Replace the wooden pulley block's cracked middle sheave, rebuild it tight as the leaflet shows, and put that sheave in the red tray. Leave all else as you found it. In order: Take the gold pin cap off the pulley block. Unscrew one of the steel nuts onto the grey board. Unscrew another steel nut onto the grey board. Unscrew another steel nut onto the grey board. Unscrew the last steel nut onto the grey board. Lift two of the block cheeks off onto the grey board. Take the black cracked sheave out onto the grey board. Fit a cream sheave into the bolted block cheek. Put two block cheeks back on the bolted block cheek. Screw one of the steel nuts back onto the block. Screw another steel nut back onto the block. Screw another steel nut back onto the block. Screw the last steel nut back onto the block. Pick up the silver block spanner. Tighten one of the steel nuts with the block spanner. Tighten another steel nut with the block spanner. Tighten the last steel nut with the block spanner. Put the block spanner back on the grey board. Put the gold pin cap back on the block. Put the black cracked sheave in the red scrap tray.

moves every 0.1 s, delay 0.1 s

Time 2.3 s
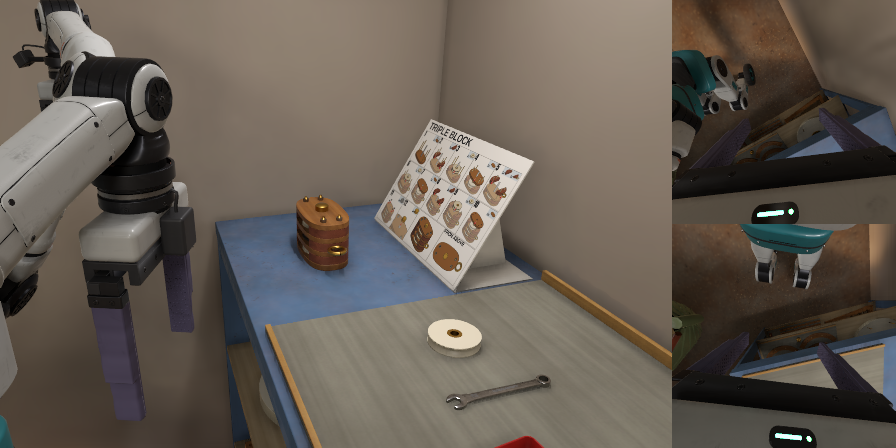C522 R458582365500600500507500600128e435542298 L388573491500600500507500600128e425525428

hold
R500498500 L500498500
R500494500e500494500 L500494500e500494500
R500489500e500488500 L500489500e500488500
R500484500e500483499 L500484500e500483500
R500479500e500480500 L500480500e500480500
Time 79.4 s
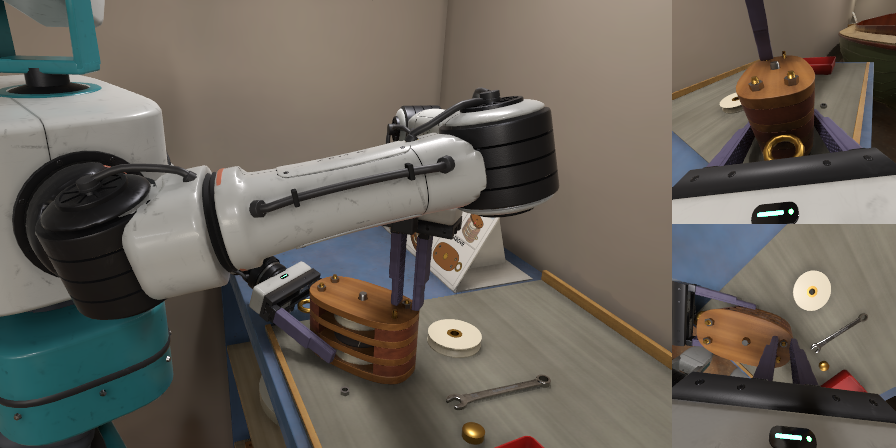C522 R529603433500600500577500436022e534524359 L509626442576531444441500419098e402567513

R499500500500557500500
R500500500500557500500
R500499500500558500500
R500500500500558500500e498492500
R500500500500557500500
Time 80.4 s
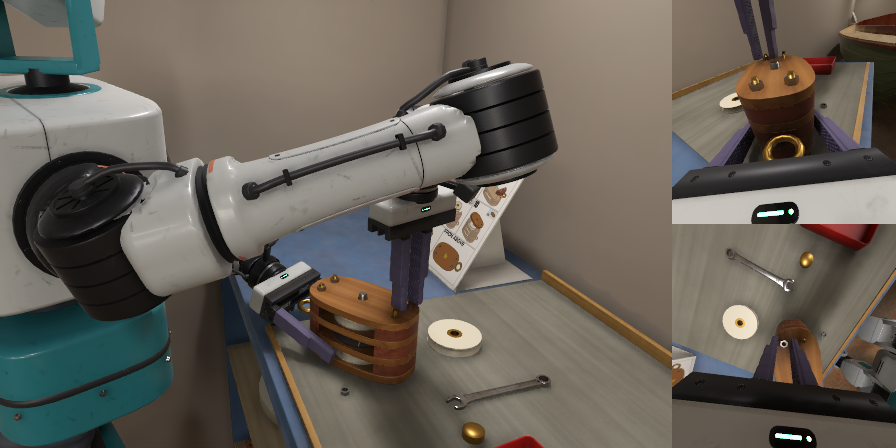C522 R529603433500600500419500442022e533519359 L509626442576531444441500419098e402567513

R500500500
R500500500500500500478
hold
hold
hold
hold
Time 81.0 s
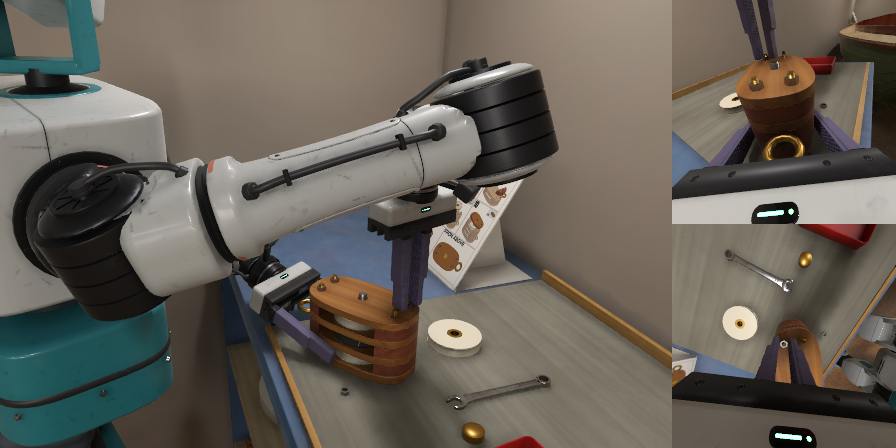C522 R529603433500600500418500442012e533519359 L509626442576531444441500419098e402567513

hold
R500500500500486500500
R500500500500463500500e500501501
R500500500500448500500
R500500500500444500500
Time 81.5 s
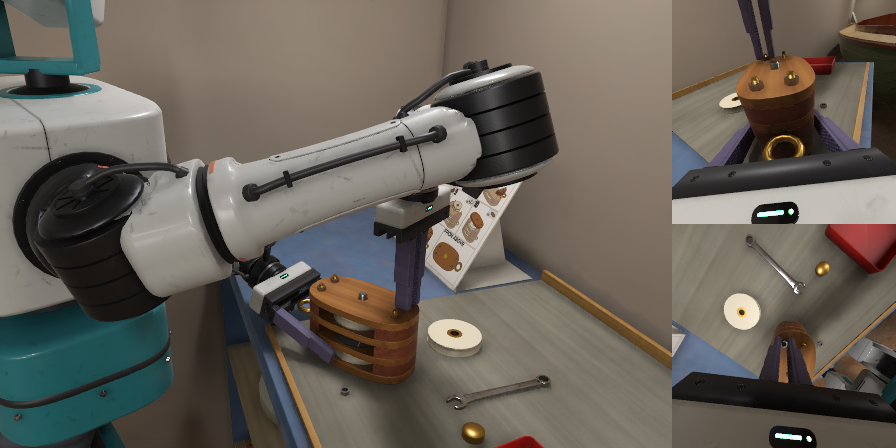C522 R529603433500600500454500411012e533520359 L509626442576531444441500420098e402567513

R500500500500443500500
R500500500500443500500
R500500500500443500500
R499500500500442500500e501503499
R500500500500442500500
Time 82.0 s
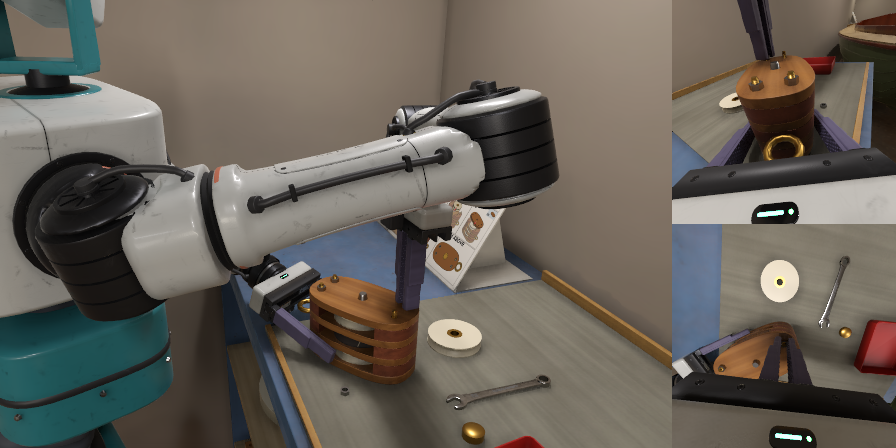C522 R529603433500600500557500418012e534523359 L509626442576531443441500420098e402567513

R500500499500443500500
R500499499500443500500
R500499499500442500500
R500499499500442500500e501504498
R500499499500443500500
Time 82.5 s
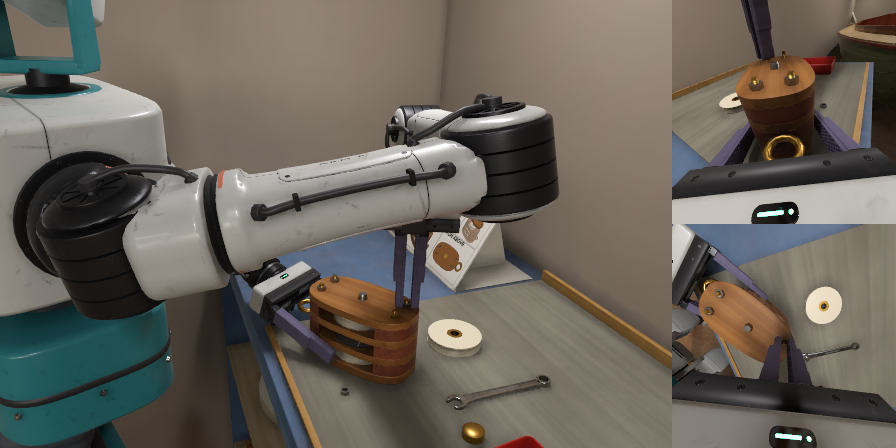C522 R529603433500600500599500513012e535527358 L509626442576531443441500420098e402567513

R500499499500443500500
R500499499500443500500e500501499
R501499499500443500500
R501499500500442500500
R501499500500442500500
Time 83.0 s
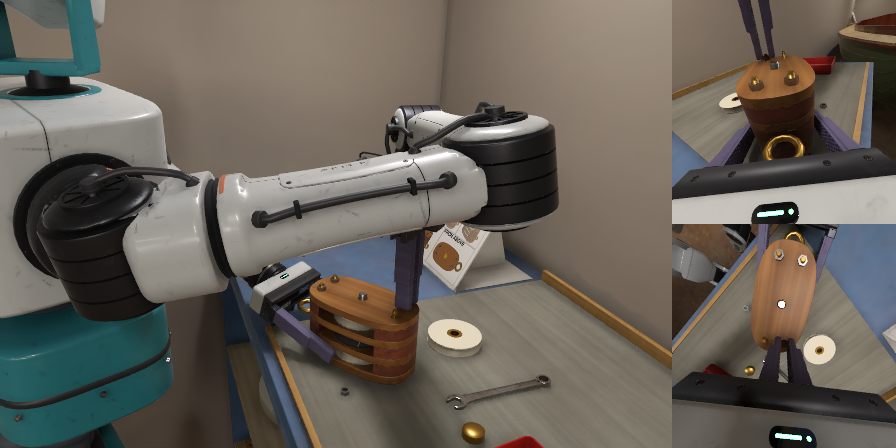C522 R529603433500600500534500594012e535529358 L509626442576531443440500420098e402567513

R501499500500443500500
R500499500500443499500e500500501
R500499500500443499500
R500499500500443500500
R500499500500442500500
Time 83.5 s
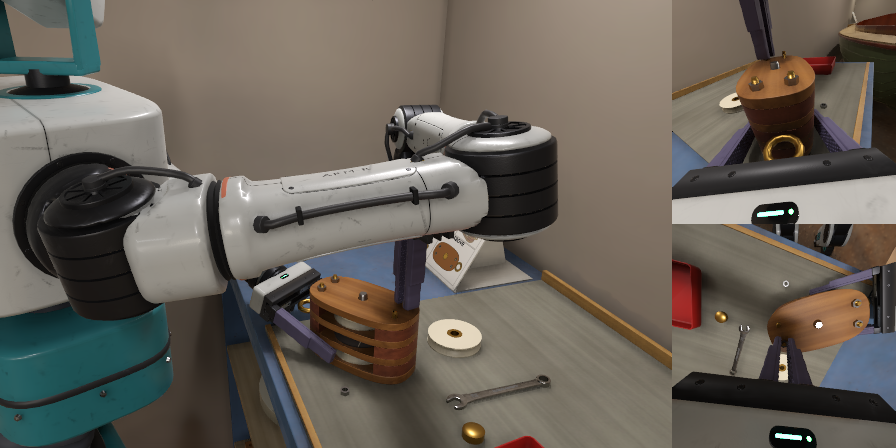C522 R529603433500600500433500574012e535531358 L509626442576531444441500419098e402567513

R500499500500455500500
R500499500500479500500
hold
hold
R500500500500500500515
R500500500500500500510
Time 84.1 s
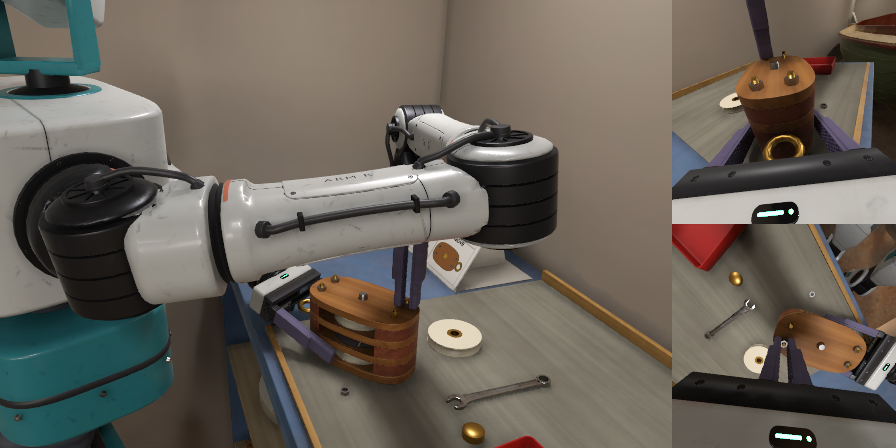C522 R529603433500600500409500541012e536532358 L509626442577531444441500419098e402567513

hold
hold
hold
hold
R500500500500504500500
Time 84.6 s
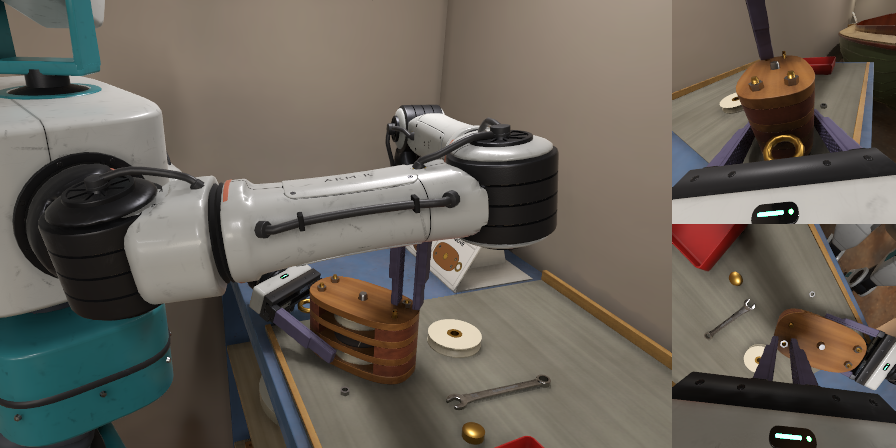C522 R529603433500600500409500541022e535532358 L509626442576531444441500419098e402567513

R500500500500524500500
R500499500500546500500e499493501
R499499500500555500500
R499500500500557500500
R500501500500558500500
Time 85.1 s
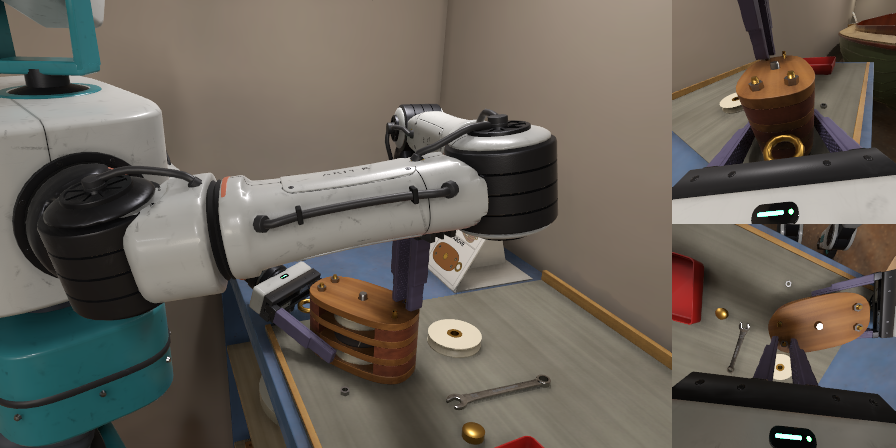C522 R529603433500600500465500594022e535530358 L509626442577531444441500419098e402567513

R500500500500558500500
R500499500500557500500
R500499500500557500500e499494500
R500500500500557500500
R500500500500557500500
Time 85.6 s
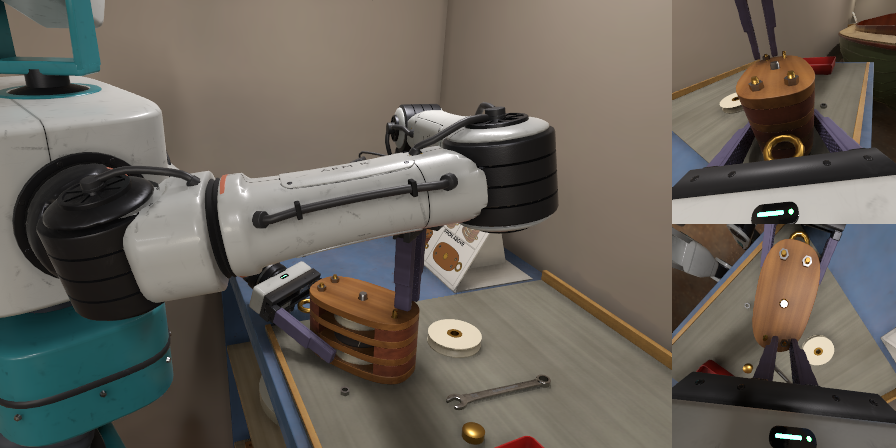C522 R529603433500600500567500574022e535528358 L509626442576531444441500419098e402567513

R500500500500558500500
R500500500500558500500e499493500
R500500500500557500500
R500500500500557499500
R500500500500558499500
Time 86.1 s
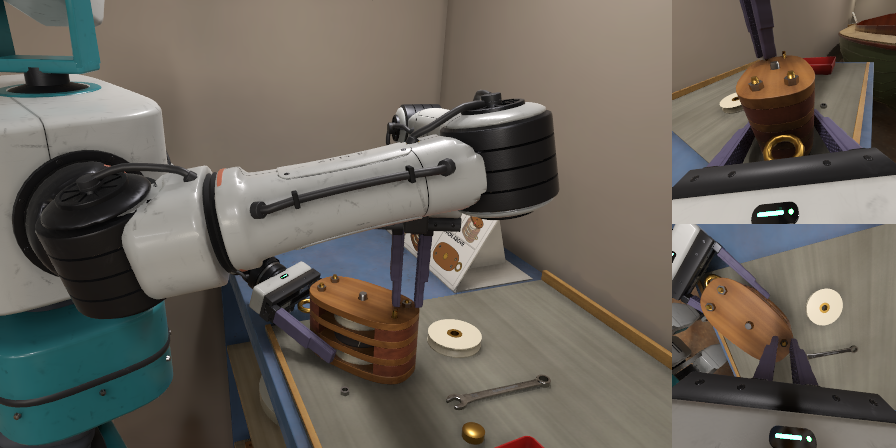C522 R529603433500600499597500474022e534525359 L509626442576531444441500419098e402567513

R500499500500557500500
R499500500500557500500e498493500
R500501500500558500500
R500500500500557500500
R500500500500557500500
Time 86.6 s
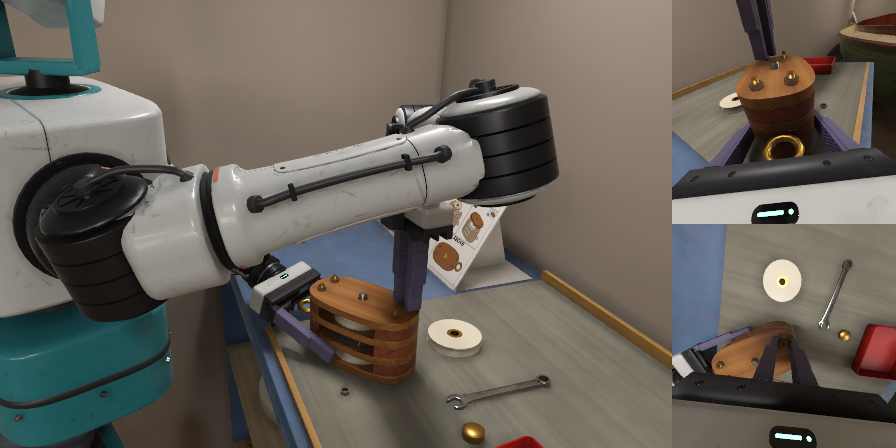C522 R529603433500600500522500402022e534523359 L509626442576531444441500419098e402567513

R499499500500557500500e498491501
R500499500500558500500
R500500500500558500500
R500501500500553500500
R500500500500533500500
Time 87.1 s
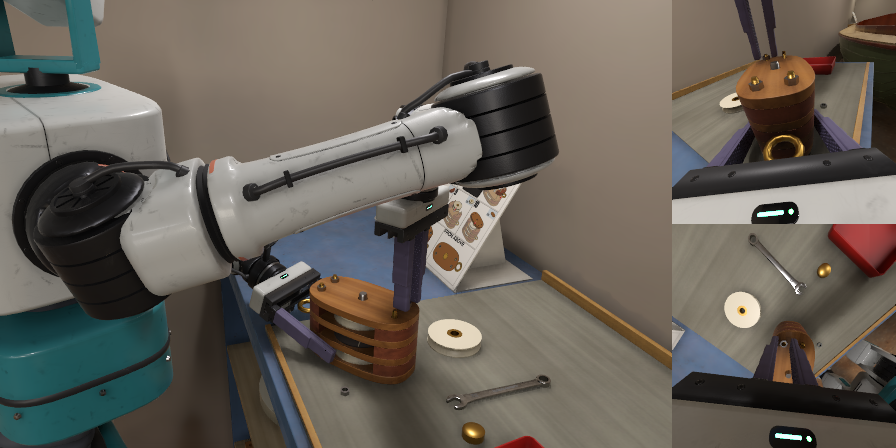C522 R529603433500600501425500434022e533519359 L509626442576531444441500420098e402567513

hold
hold
R500500500500500500500
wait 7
R500500500500500500478
hold
hold
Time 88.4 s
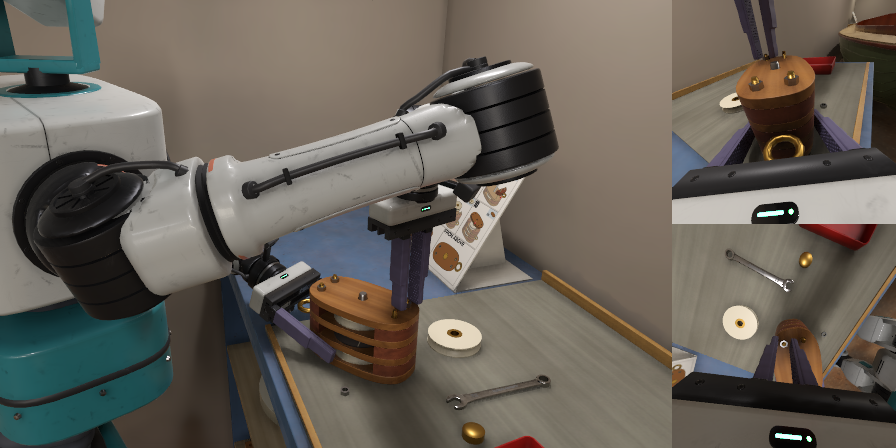C522 R529603433500600500419500442014e533519359 L509626442576531444441500419098e402567513

hold
hold
hold
R500500500500487500500
R500500500500464500500
R500500500500448500500e501504500
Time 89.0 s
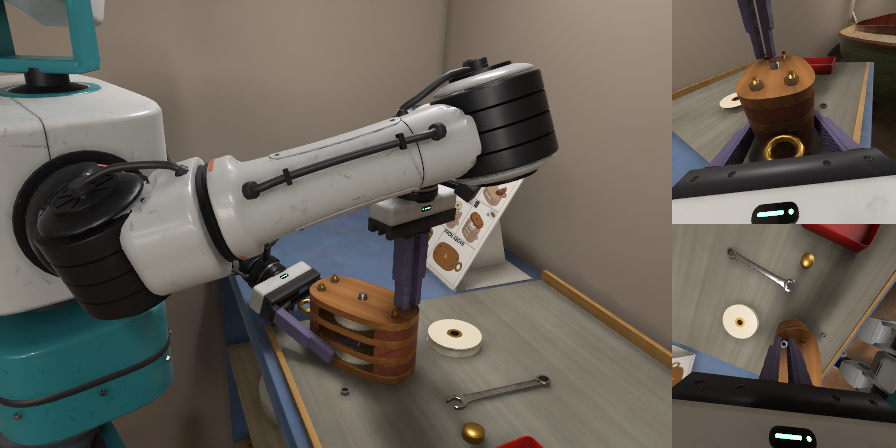C522 R529603433500600500429500430012e533520359 L509626442576531444441500419098e402567513

R500500500500443500500
R500500500500443500500
R500500500500443500500
R500500500500443500500
R500500500500442500500
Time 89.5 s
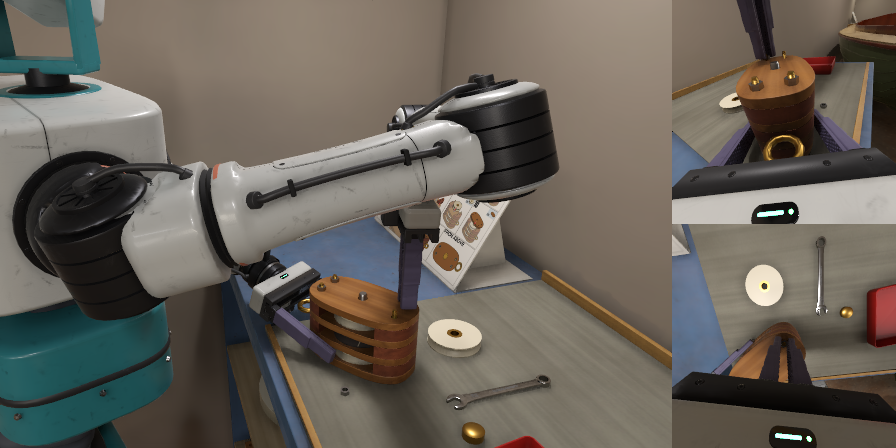C522 R529603433500600500538500407012e534523359 L509626442576531444441500420098e402567513

R500500500500442500500e501504499
R500500500500443500500
R500500499500443500500
R500500499500443500500
R500500499500443500500e501503498
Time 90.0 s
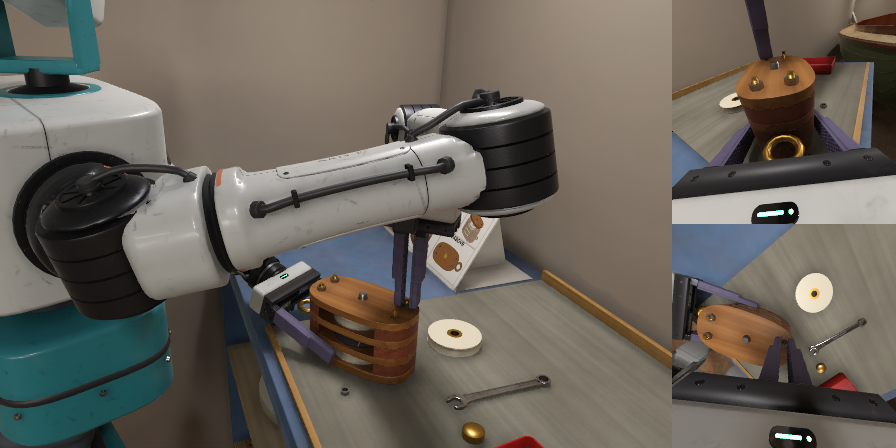C522 R529603433500600500598500480012e535526359 L509626442576531444441500420098e402567513

R500500499500442500500
R500500499500442500500
R500500499500443500500
R500500500500443500500e500502500
R500500500500442500500
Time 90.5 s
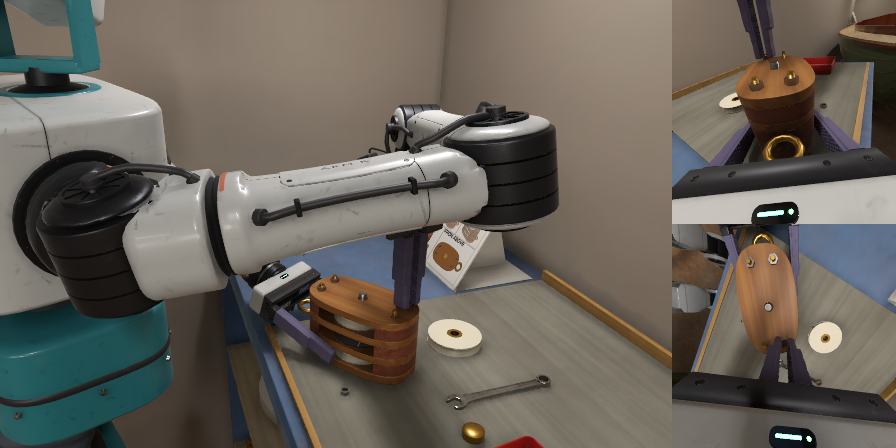C522 R529603433500600500563500578012e535528358 L509626442576531444441500420098e402567513

R500500500500442500500
R500500500500443500500
R500500500500443500500
R500500500500443500500e500500500
R500500500500443500500
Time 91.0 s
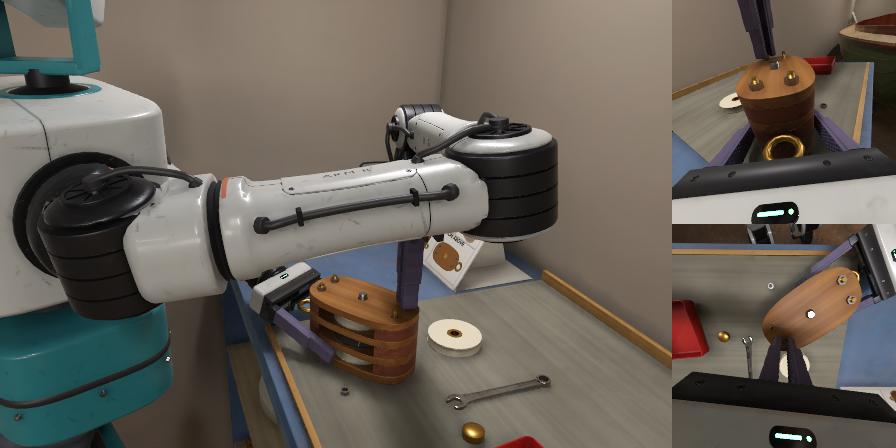C522 R529603433500600500460500592012e535530358 L509626442576531444441500420098e402567513

R500500500500442499500
R500500500500455500500
R500500500500479500500
hold
hold
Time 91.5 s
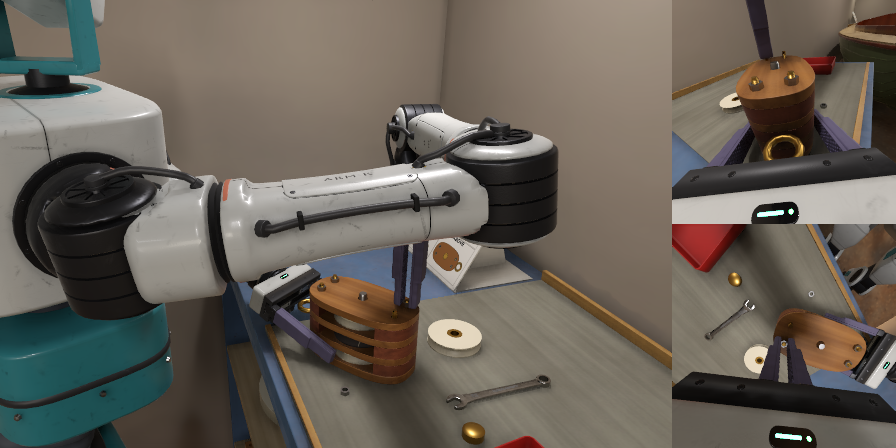C522 R529603433500600500409500541012e535532358 L509626442576531444441500419098e402567513

R500500500500500500514
R500500500500500500510
hold
hold
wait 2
R500500500500504500500
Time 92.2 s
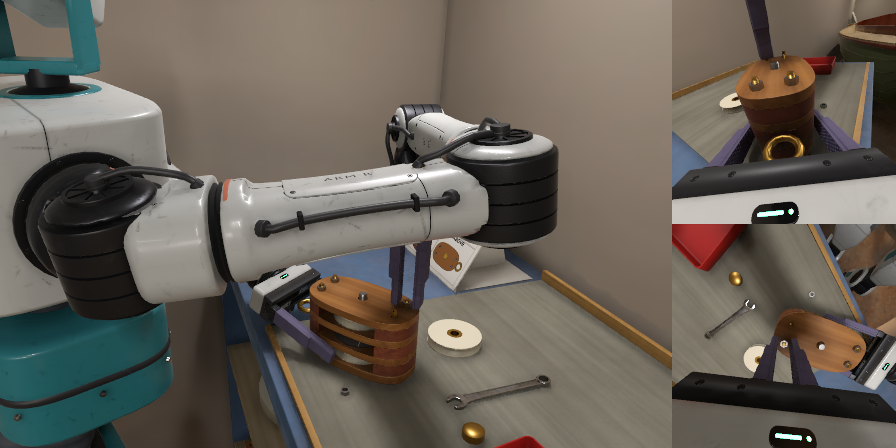C522 R529603433500600500409500542022e535532358 L509626442576531444441500419098e402567513

R500500500500524500500
R500500500500545500500
R500500500500555500500e499493501
R500500500500557500500
R500500500500558500500
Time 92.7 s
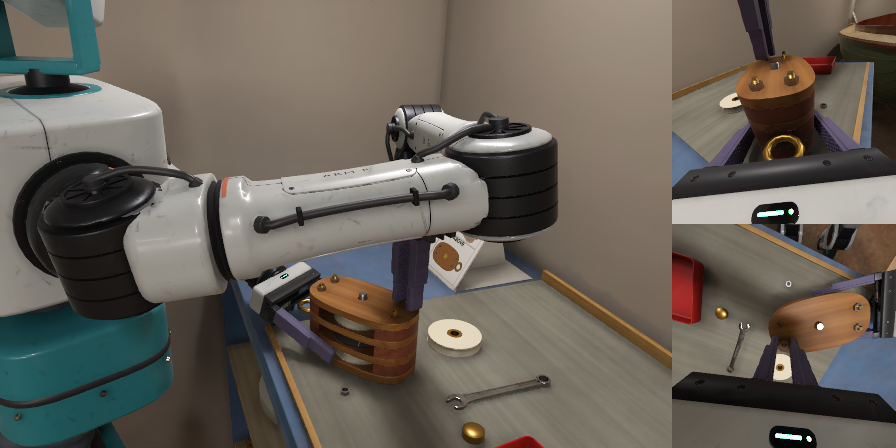C522 R529603433500600500476500597022e535530358 L509626442577531444441500419098e402567513

R500500500500558500500
R500500500500558500500
R500500500500557500500
R500500500500557500500e499494500
R500500500500557500500
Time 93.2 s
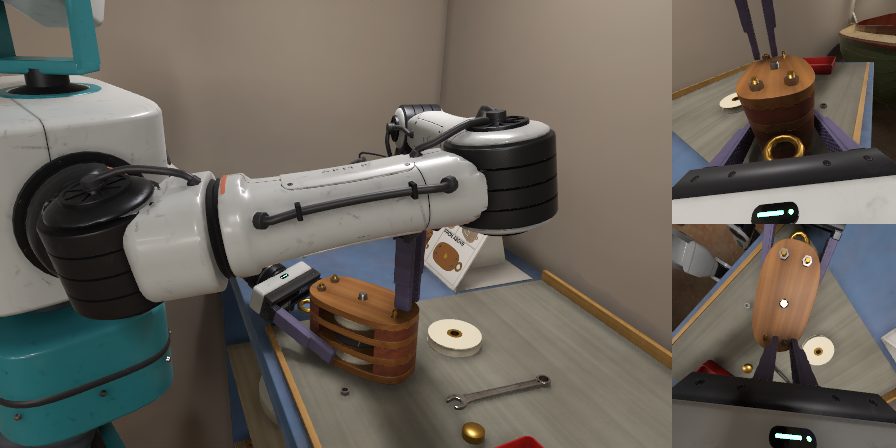C522 R529603433500600500575500566022e535528358 L509626442576531444441500419098e402567513

R500499500500558500500
R500500500500558500500
R500500500500557500500e499494499
R500500500500557500500
R500500500500557499500
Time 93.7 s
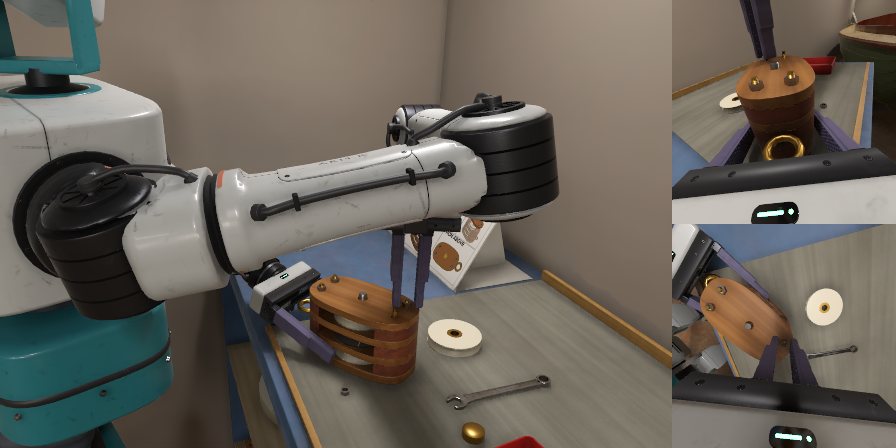C522 R529603433500600500597500474022e534525359 L509626442577531444441500419098e402567513

R500500500500557499500
R499500500500558500500e498492501
R499500500500558500500
R500499500500557500500
R500500500500557500500
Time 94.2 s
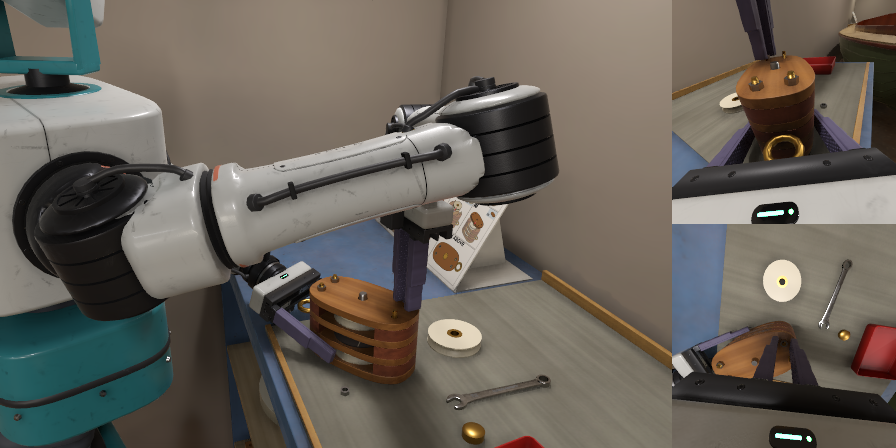C522 R529603433500600500511500401022e534522359 L509626442576531444441500419098e402567513

R500500500500558500500
R500500500500557500500
R500500500500557500500e497490502
R500500500500554500500
R500499500500533500500
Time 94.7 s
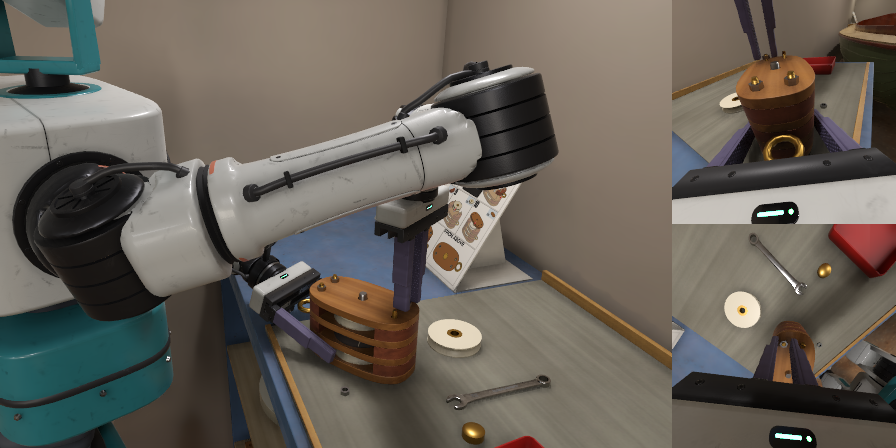C522 R529603433500600500425500434022e532518360 L509626442577531444441500419098e402567513

R500500500500511500500
hold
hold
R500500500500500500478
hold
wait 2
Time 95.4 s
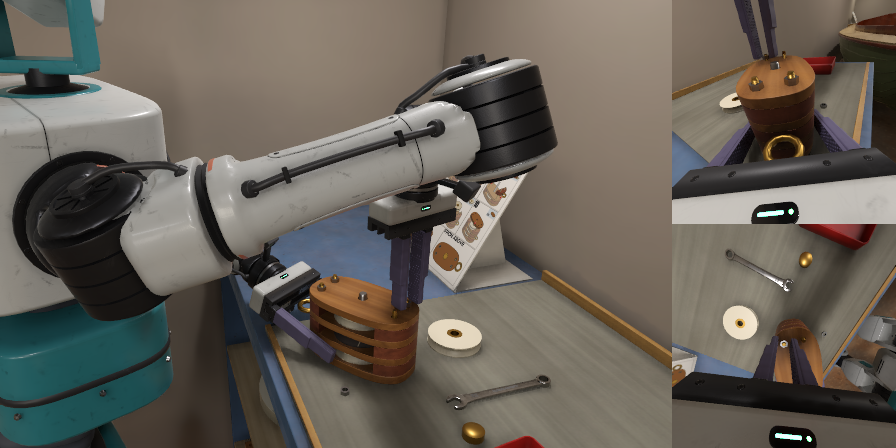C522 R529603433500600500419500442013e532518360 L509626442576531444441500419098e402567513

hold
hold
R500500500500496500500
R500499500500476500500
R500499500500454500500
R500499500500444500500
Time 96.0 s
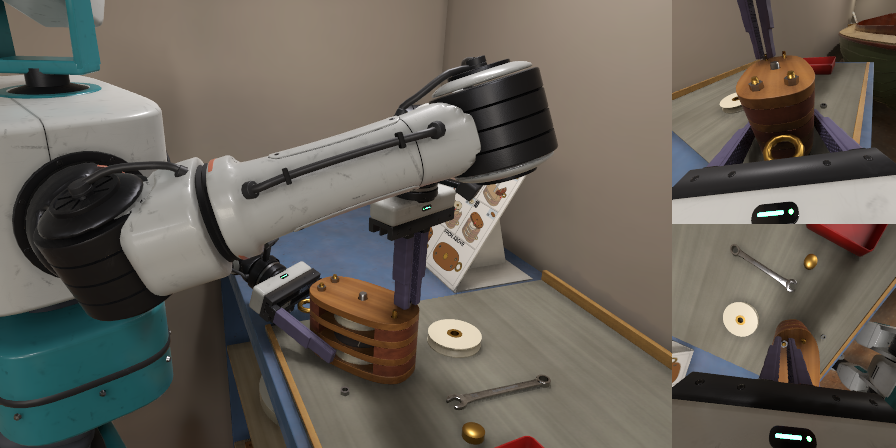C522 R529603433500600500436500423012e533520359 L509626442577531444441500419098e402567513

R500499500500443500500
R500499500500443500500
R500499500500443500500e501503499
R500499499500443500500
R500499499500442500500
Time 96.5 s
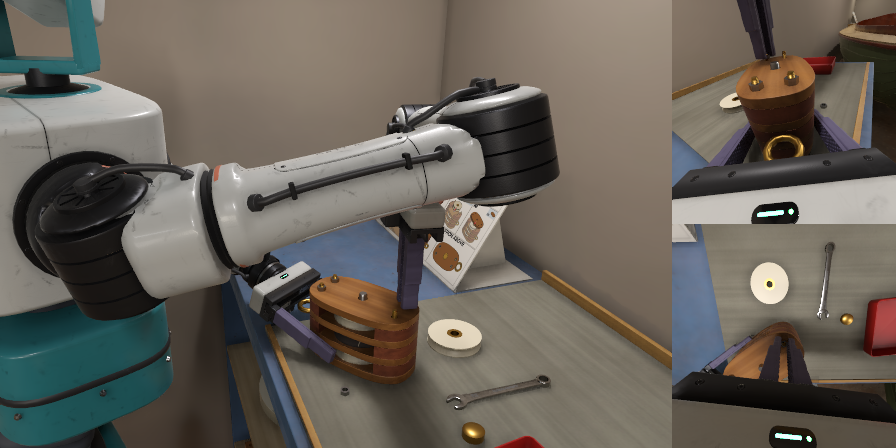C522 R529603433500600500538500407012e534523359 L509626442577531444441500419098e402567513

R500499500500442500500
R500499500500443500500
R500499500500443500500e500501500
R500499500500442500500
R500499500500442500500
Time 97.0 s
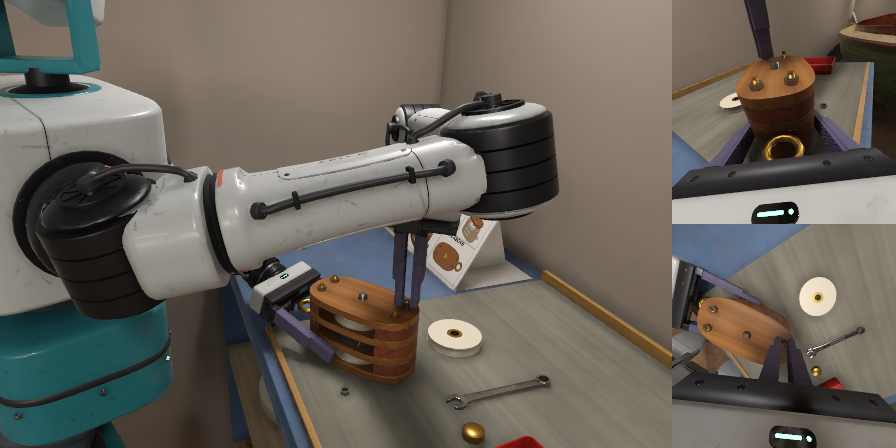C522 R529603433500600500600500491012e534526359 L509626442576531444441500419098e402567513

R500499500500443500500
R500499499500443500500
R500499500500443500500
R500499500500443500500e500501500
R500499500500442500500
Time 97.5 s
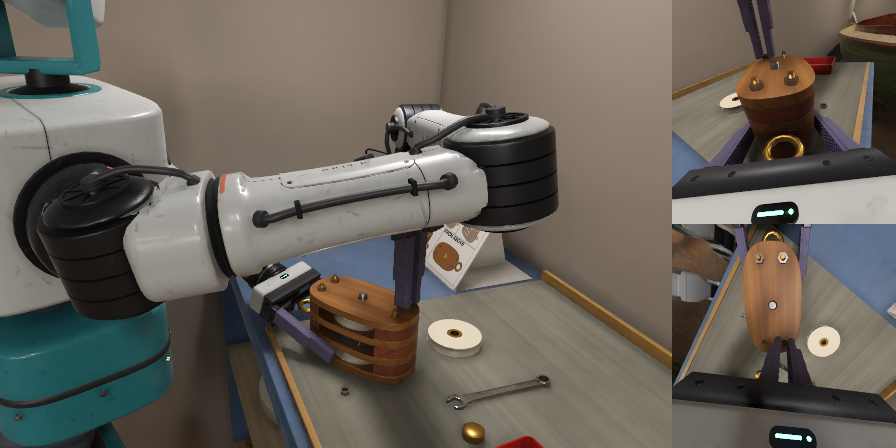C522 R529603433500600500554500584012e535528358 L509626442576531444441500419098e402567513

R500499500500442500500
R500499499500443500500
R500499499500443500500
R500499500500442500500e500500501
R500499500500442500500
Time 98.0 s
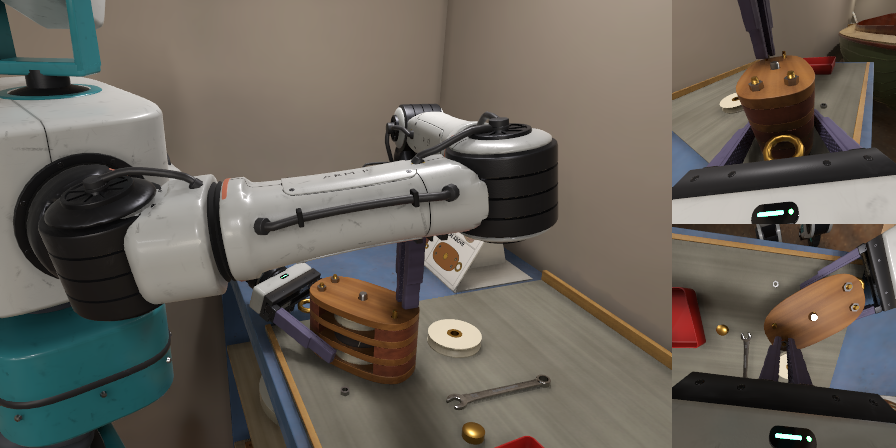C522 R529603433500600500450500587012e535530358 L509626442576531444441500419098e402567513

R500499500500447500500
R500499500500467500500
hold
R500499500500498500500
hold
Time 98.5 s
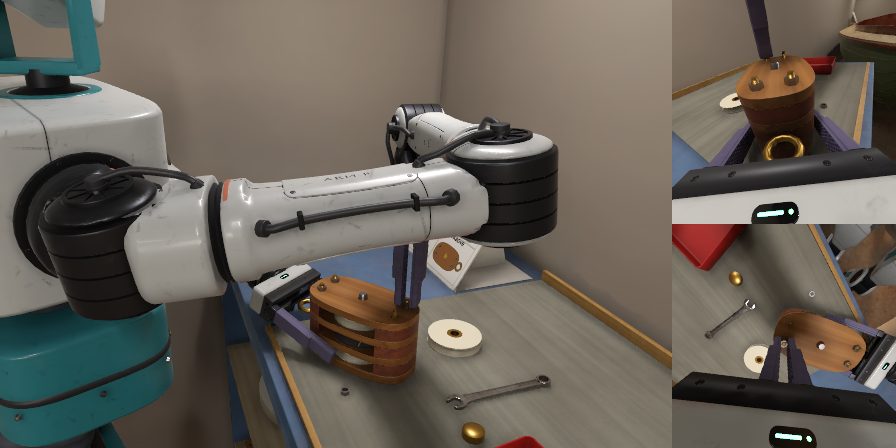C522 R529603433500600500409500541012e535531358 L509626442577531444441500419098e402567513

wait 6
R500498499500500500515
R500498499500500500510
hold
R499500500
hold
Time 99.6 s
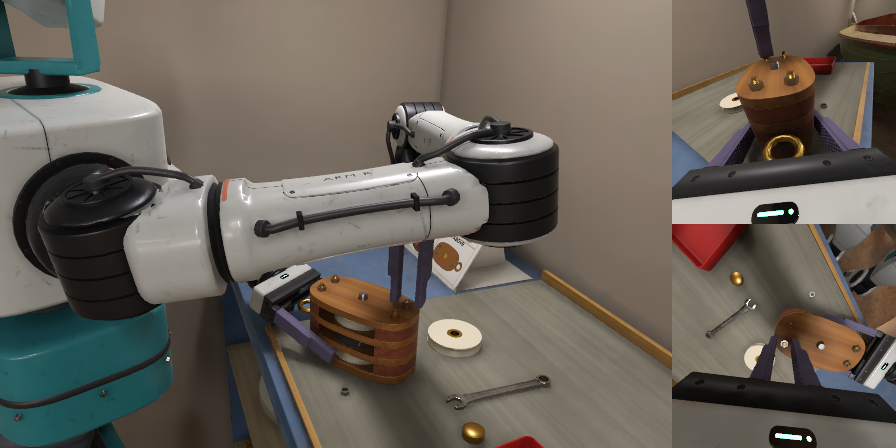C522 R529602433500600500409500541022e535531358 L509626442577531444441500419098e402567513

hold
R500500500500513500500
R500500500500536500500
R500500500500552500500
R499500500500557500500e499493501
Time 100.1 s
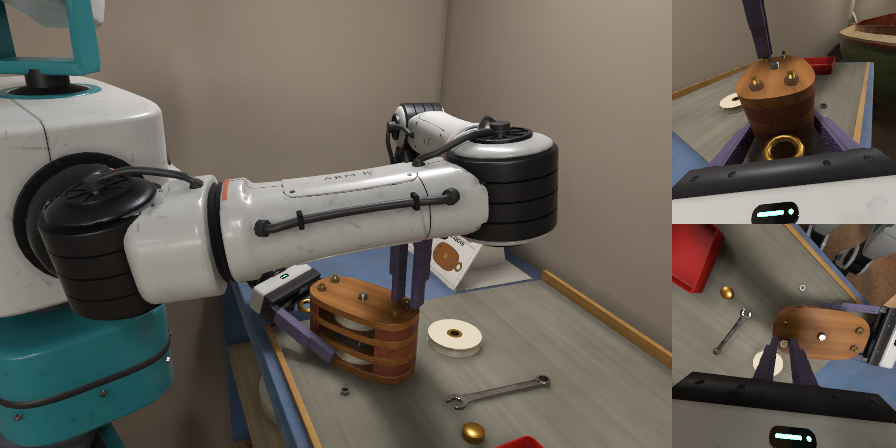C522 R529603433500600500437500578022e535531358 L509626442577531444441500419098e402567513

R499500500500558500500
R500499500500558500500
R500500500500557500500
R500500500500557500500
R500500500500558500500
